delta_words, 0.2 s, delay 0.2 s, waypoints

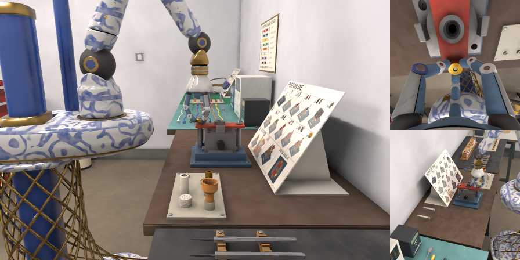R 17 192 955, 1 100 -1, -59 0 -81, 22, tips 0 -18 145, 18 8 146, -17 11 146. Base. Camera 337, 0 24 97, 100 1 0

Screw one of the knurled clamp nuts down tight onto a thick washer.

R right 1 near 1 tipaway 0 open 26t500481499i510506498m490507497 B500500500
